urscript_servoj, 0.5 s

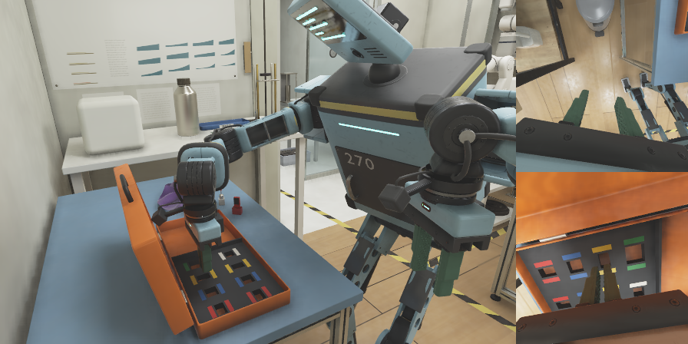R joints 102 19 -75 77 73 -96 64, 579 -101 856, 0 0 -100, -16 -99 0, 8. L joints 129 65 -88 121 100 -98 27, 421 302 998, 0 0 -100, -50 -87 0, 44. Torso joints 395. Base. Camera 832 462 1293, -55 -76 -34, -80 59 -3
servoj([1.7754, 0.3360, -1.3139, 1.3441, 1.2740, -1.6680, 1.1157]) # right
rq_move(237) # right
servoj([2.2529, 1.1330, -1.5423, 2.1156, 1.7494, -1.7036, 0.4721]) # left
rq_move(153) # left
set_torso([0.395])
set_base([0.000, 0.000, 0.0000])

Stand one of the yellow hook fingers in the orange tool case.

servoj([1.7941, 0.3820, -1.3143, 1.3755, 1.3000, -1.6755, 1.1223]) # right
rq_move(225) # right
servoj([2.2477, 1.1328, -1.5460, 2.1164, 1.7455, -1.6992, 0.4725]) # left
set_torso([0.397])
set_base([0.000, 0.000, 0.0001])
